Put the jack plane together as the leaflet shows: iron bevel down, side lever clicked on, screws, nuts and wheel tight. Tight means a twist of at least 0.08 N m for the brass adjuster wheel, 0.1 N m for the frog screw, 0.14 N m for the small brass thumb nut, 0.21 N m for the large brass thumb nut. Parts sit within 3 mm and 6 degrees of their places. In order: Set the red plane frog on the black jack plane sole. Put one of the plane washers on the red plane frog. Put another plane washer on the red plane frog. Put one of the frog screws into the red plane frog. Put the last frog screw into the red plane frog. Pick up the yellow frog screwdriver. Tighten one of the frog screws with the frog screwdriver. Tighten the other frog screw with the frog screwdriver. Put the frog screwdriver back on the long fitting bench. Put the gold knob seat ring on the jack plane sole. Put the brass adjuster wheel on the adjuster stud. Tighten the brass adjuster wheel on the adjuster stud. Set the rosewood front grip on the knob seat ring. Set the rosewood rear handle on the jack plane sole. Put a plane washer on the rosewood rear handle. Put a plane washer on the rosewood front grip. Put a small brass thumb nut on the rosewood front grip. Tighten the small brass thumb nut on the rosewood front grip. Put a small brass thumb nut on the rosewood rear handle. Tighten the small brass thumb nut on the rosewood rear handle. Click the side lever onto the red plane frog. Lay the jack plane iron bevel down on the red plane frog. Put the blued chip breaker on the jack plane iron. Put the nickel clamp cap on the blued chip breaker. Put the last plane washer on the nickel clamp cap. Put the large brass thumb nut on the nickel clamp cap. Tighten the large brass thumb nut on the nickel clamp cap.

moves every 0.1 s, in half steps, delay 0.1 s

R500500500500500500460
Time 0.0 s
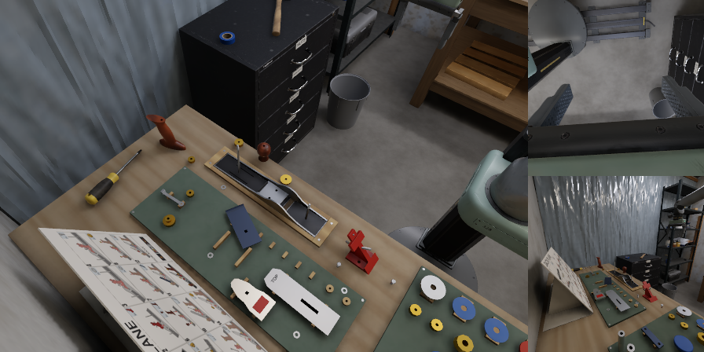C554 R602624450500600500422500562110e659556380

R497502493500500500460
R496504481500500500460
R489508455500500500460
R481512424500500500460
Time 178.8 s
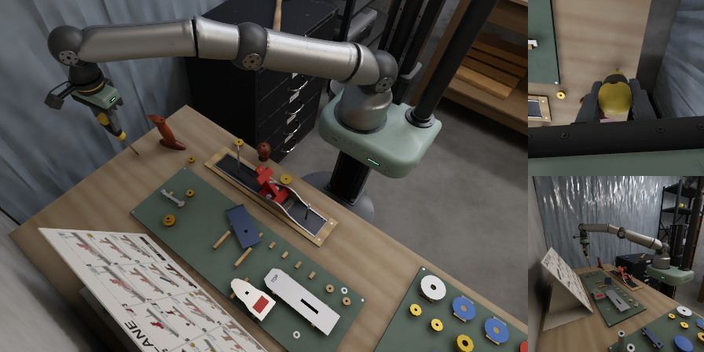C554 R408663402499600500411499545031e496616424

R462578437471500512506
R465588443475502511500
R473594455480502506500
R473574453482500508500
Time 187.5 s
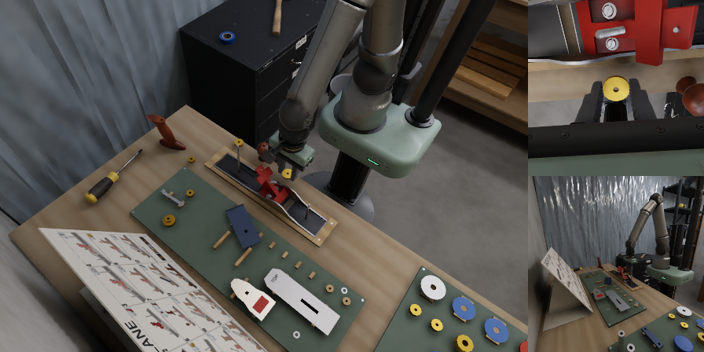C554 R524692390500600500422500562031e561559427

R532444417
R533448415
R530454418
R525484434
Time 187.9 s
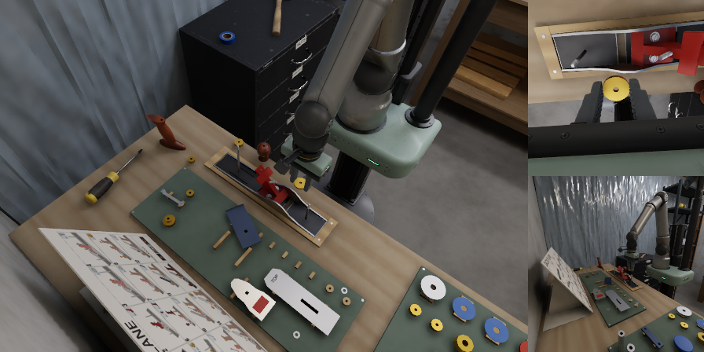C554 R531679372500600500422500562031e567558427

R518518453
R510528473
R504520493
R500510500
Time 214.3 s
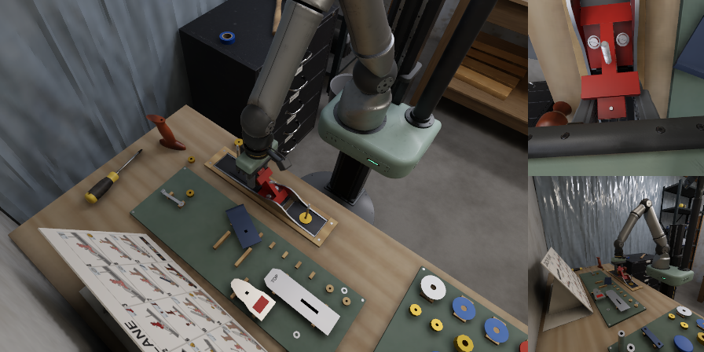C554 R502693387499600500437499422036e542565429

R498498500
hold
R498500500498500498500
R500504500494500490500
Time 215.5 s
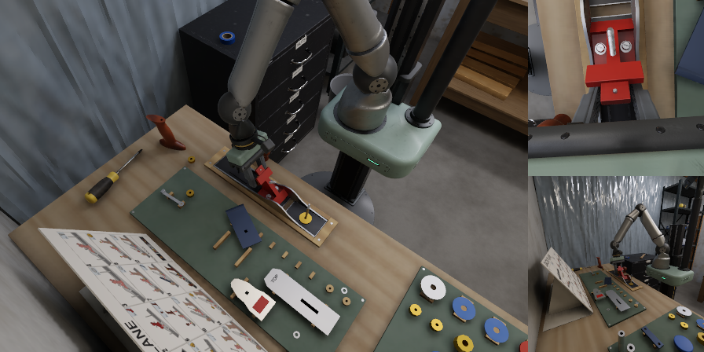C554 R504695387526594479437500422036e529570442

R500500500500500500497
hold
R500500500500500500497
hold
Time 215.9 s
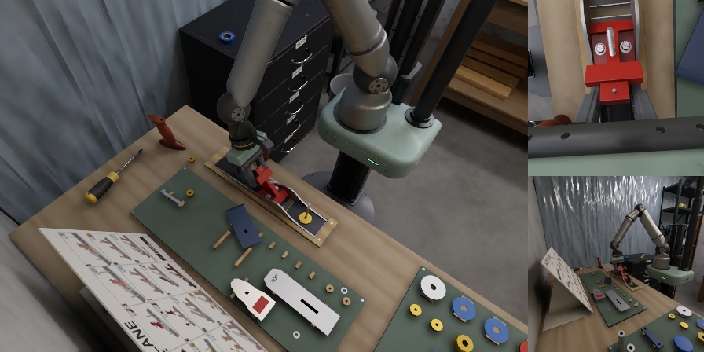C554 R504695387526594478437500422033e529571442

R502500500500500500497
hold
R502500500500500500497
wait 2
R502502502507500495500
R502502502513500488500
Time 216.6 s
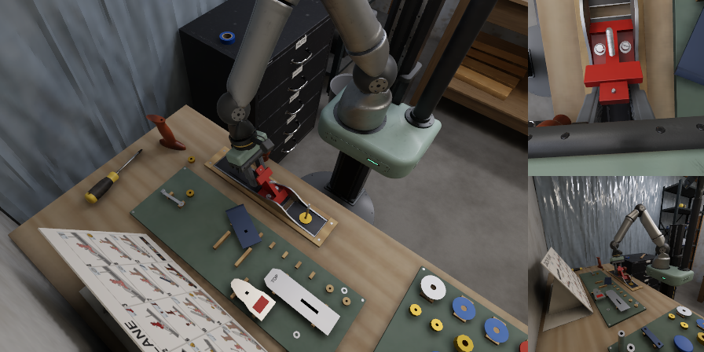C554 R504695387527594479437500422029e529571442

R502502502515500487500
R502500502517500487500
R502500502519500488500
R502500502517500487500
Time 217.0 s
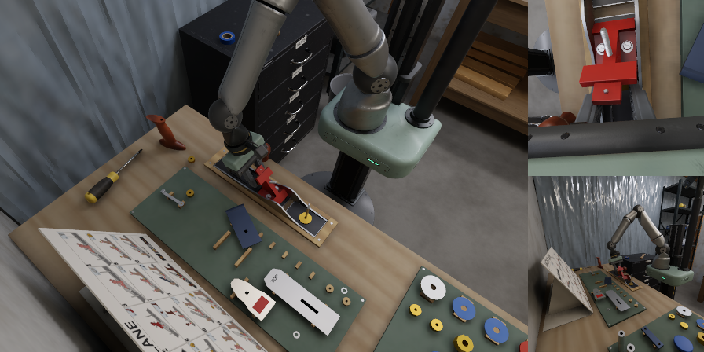C554 R504695387535593489438514423031e526573438

R502500502510500492506
hold
hold
hold
hold
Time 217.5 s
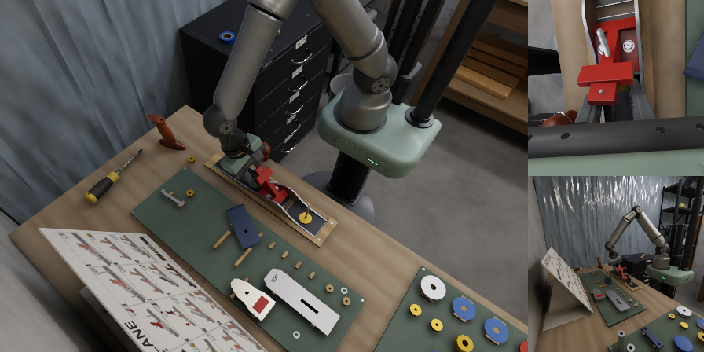C554 R504695387539592494439521424031e524575435

R502500500502500498515
R502500500502500498505
R500500500
hold
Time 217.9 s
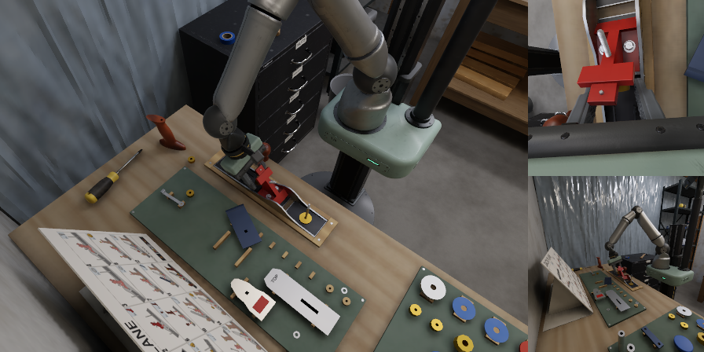C554 R504695387539592495439522424035e524575435

hold
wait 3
R493488505488500508500
R483474511478500518500
R481460514480500516500
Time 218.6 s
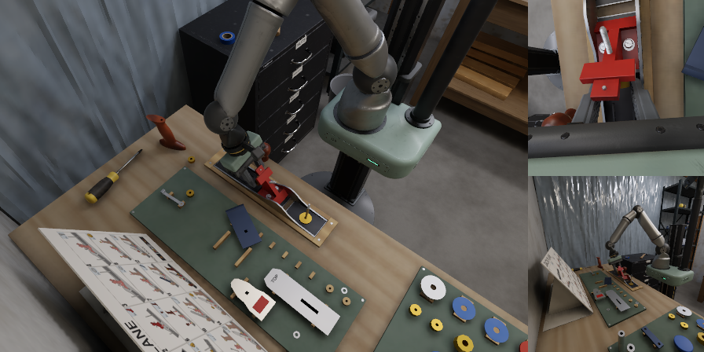C554 R503693388535593490438515423036e526574436

R483452511485500511500
R486432509
R490414508498500502518
R497412514500502500500
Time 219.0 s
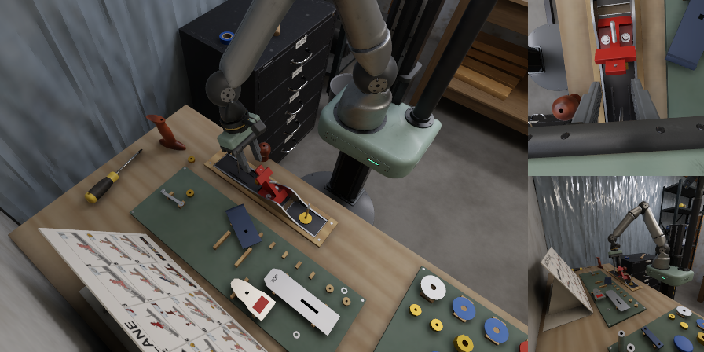C554 R499679390528594481437503422036e536566443

R508420522502508500500
R511452525508532502500
R509486524516556503500
R508504528519566506500
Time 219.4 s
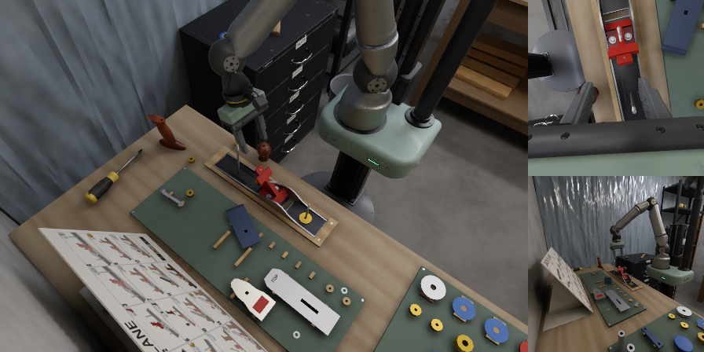C554 R501666395523595481425505434054e550560445

R509508533519568506500
R512512537519568506500
R514518542519568506500
R514520542519568506500
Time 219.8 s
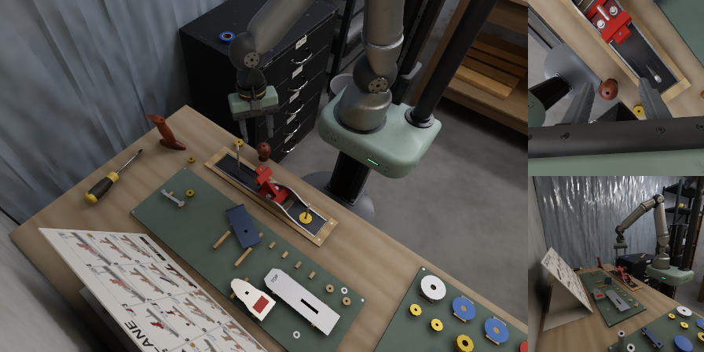C554 R503668403510599486402507482054e561557444

R512520539519566506500
R513526535517562506500
R512536531515552505500
R508552522509530504500
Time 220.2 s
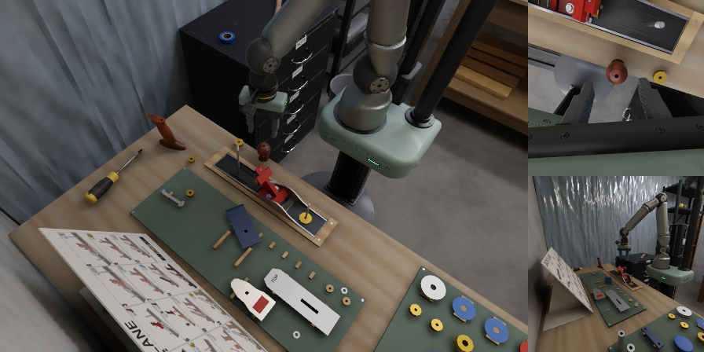C554 R506674411501600497405502532054e567556443

R504564511
R502550502500502500500
R502528500
hold
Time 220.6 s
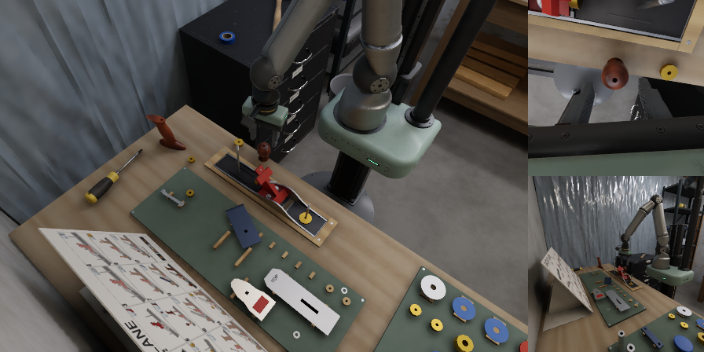C554 R507685413500600500408500540054e559557442

R500502500
hold
hold
R500520498
R498540498
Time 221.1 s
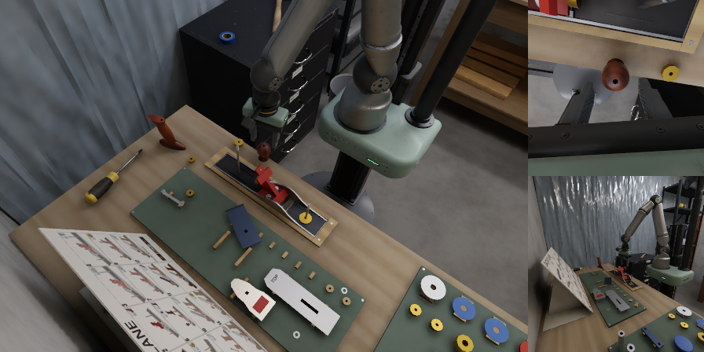C554 R507686413499600500408500540054e558558442

R498540498
R500528498
R500520498
R498516500
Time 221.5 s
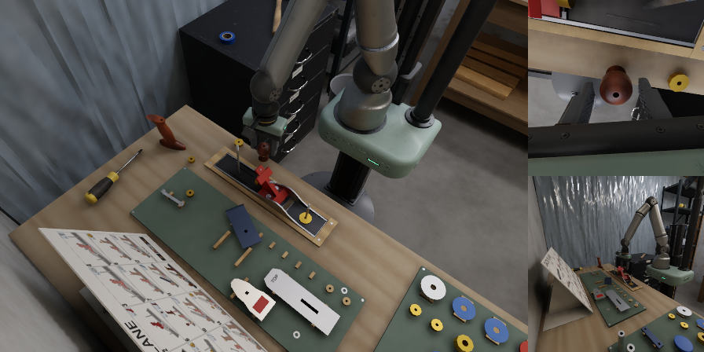C554 R507694413500600500408500540054e550560440

R500508500
hold
hold
R500500500500500500460
R500500500500500500460
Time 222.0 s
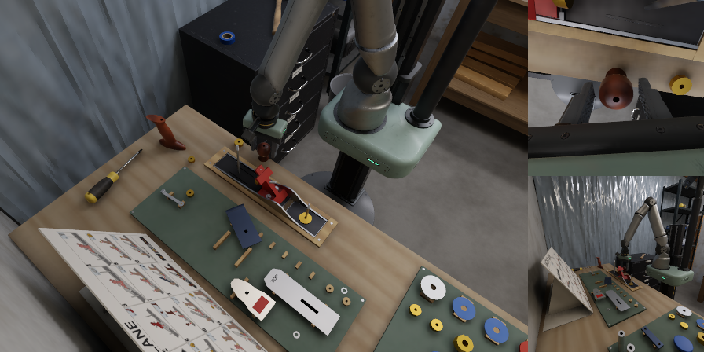C554 R507696413500600500408500540054e548561440

R500500500500500500460
hold
hold
R500500500500500500460
R500500500500500500490
R500500500500500500490
R500500500500500500490
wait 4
R500470500
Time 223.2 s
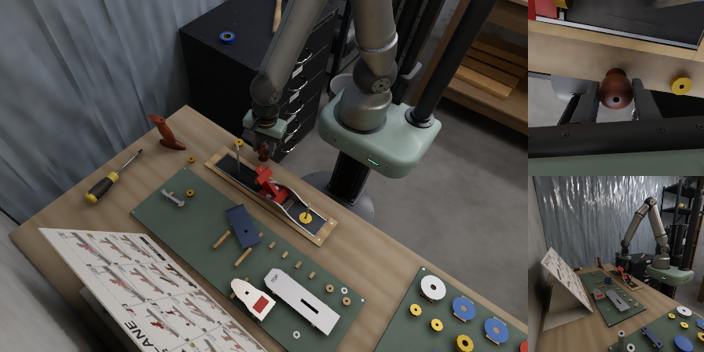C554 R507696413500600500408500540038e548561440

R500440500
R503420495
R508414483
R523426460500504498500
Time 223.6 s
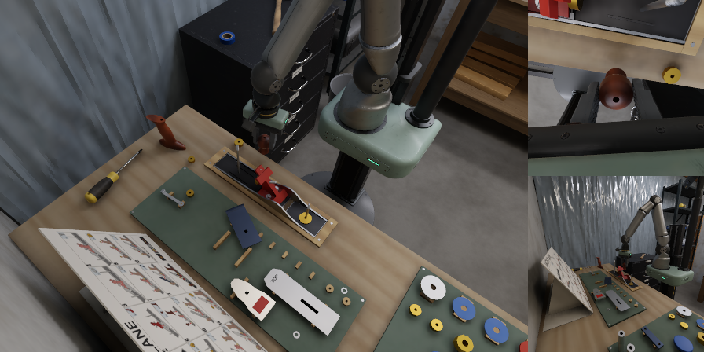C554 R507684412499600500408499540038e559557442

R536446436500510500500
R544468421500514500500
R547480416500514498500
R547486414498512498500
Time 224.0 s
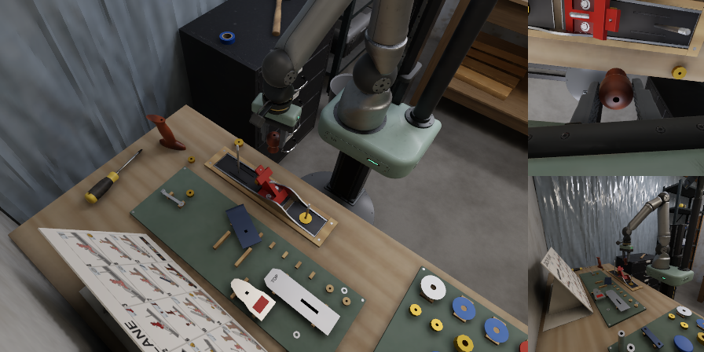C554 R514671400499600500411499546038e571555441

R547488414498512500500
R547486414500512500500
R545486414500512500500
R547488414498512500500
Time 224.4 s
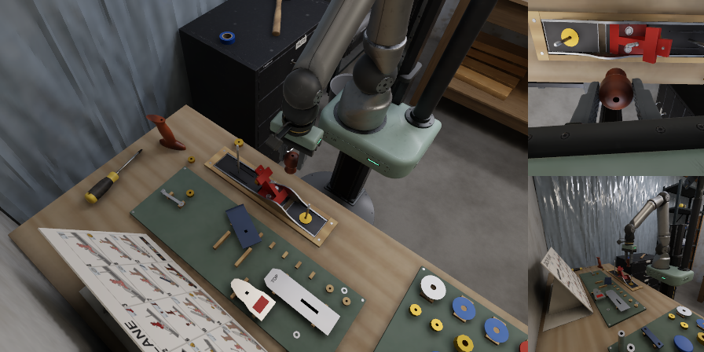C554 R525668380500600501416499555038e570556438

R546494418498512500500
R533518440500510500500e461512471
R520540465e457514472
R505538485498502500500e471510482
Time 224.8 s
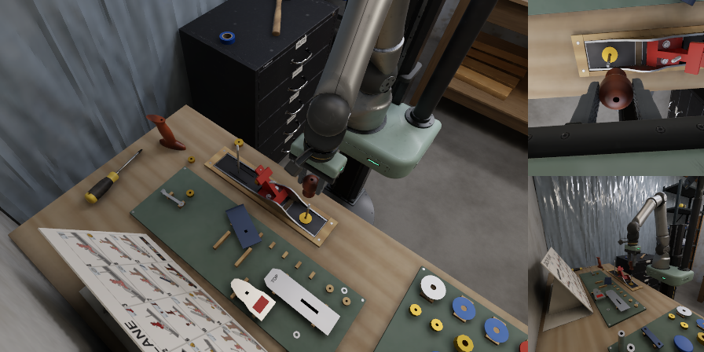C554 R534668363499600501421499562038e563558432

R503524497e486504491
hold
hold
R500500500
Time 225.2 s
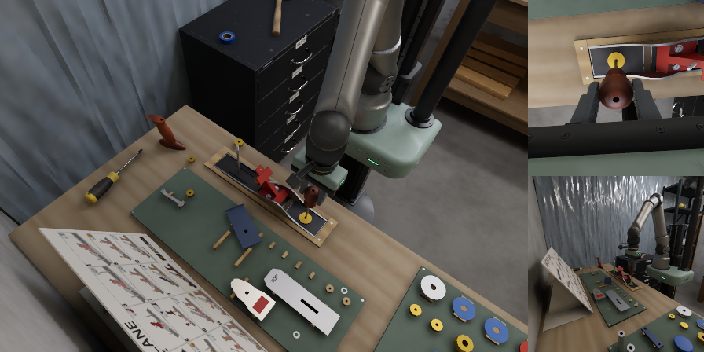C554 R535674362499600500422500562038e559559429

hold
hold
R498504500
R496508499
R498512500
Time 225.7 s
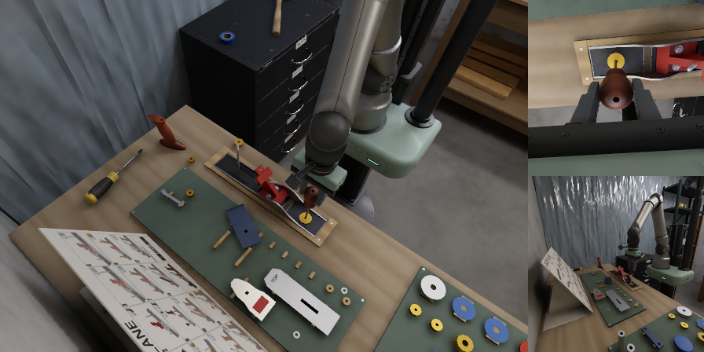C554 R535675361499600500422500562038e559559428

R500512500
hold
R500502500
hold
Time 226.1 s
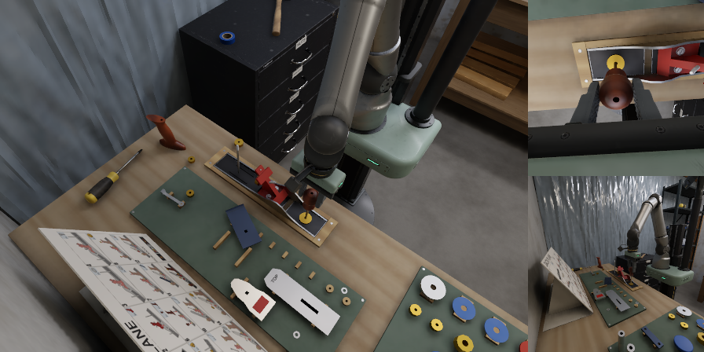C554 R535677361499600500422500562038e557560427

hold
R500512500
R500526500
R500540500
R500548500
